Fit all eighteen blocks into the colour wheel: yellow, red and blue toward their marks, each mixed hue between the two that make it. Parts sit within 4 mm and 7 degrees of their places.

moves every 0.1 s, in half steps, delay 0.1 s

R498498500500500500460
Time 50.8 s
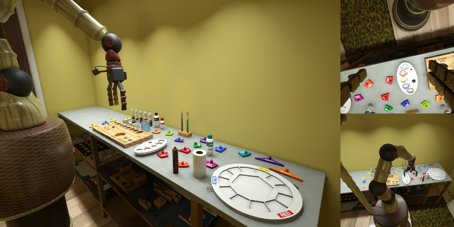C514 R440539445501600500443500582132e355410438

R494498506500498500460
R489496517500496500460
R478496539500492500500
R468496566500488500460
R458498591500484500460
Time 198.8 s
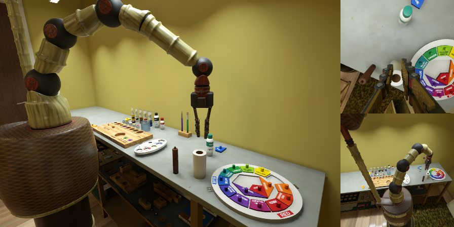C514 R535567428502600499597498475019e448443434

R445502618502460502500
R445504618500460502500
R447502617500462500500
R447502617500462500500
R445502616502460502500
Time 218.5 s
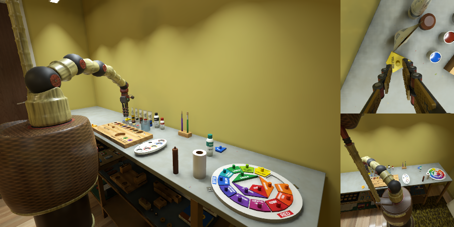C514 R394596646500600500477500403024e381491546

R504526494502500500476
R502514496
hold
hold
hold
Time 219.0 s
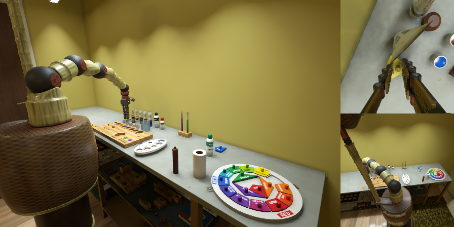C514 R395602645500600500477500403020e382494546

hold
hold
hold
R502496494
R502482496
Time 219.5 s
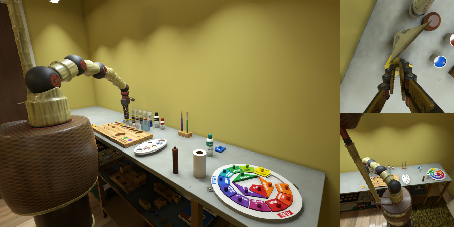C514 R395602645500600500477500403009e382494546

R502462496
R502434496
R502414494
R502402496
R502402498
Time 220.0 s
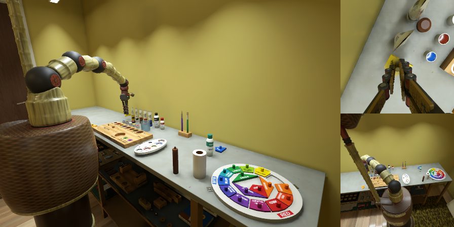C514 R395588645500600501477501403009e382485544

R502404498
R506408494498502500500
R515422481498506500500
R530444462500514502500
R548470439500526502500
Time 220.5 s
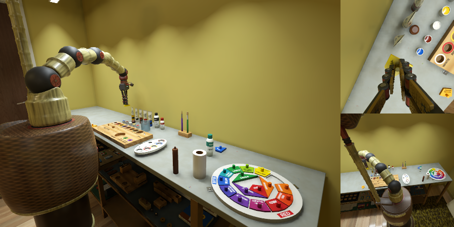C514 R397566643500600500475500403009e382471541

R565488418500536500500
R576498401498540500500
R582500395498544500500
R584500393498546500500
R584500393498546500500
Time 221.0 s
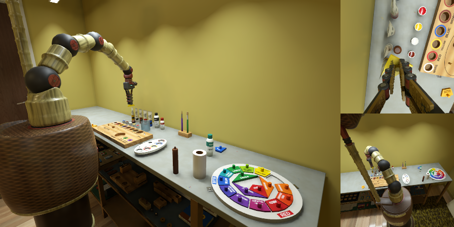C514 R414564621500600501444501417009e389452527

R584500393498546500500
R584498393498546500500
R584500393498546500500
R584500393498546500500
R584500393498546500500
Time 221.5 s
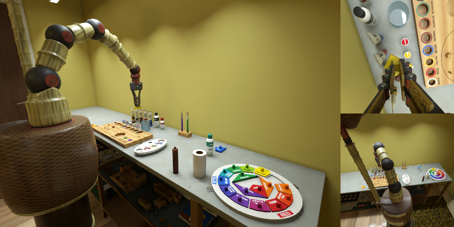C514 R435564593499600501415500447009e399439512

R584498395498546500500
R584500393498546500500
R584502393498546498500
R584502393498546500500
R584500395498546500500
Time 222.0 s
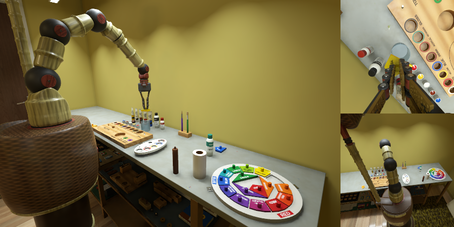C514 R455564566500600501401500486009e408432497

R586500395498546500500
R584502395498546500500
R584504395498546500500
R584508395498546498500
R584532393498546498500
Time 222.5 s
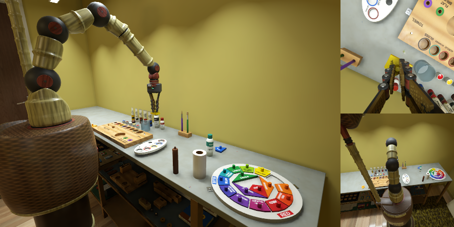C514 R476564538499600501404499527009e417430484

R582558395498546500500
R576582405498542500500
R567588422498534498500
R547578443498524498500
R528556464498516498500
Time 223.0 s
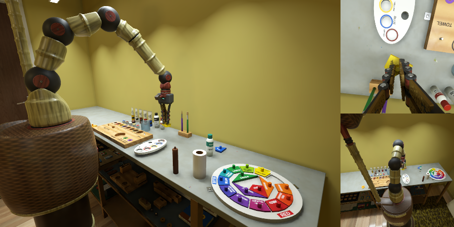C514 R495580514499600500419499559009e431438476

R515528485
hold
hold
hold
hold
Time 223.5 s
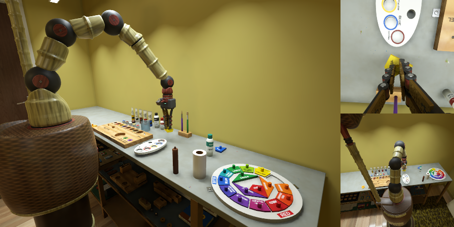C514 R497585511500600500422500563009e435442475

hold
R504504500
R504504502
R504504502
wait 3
B500498503
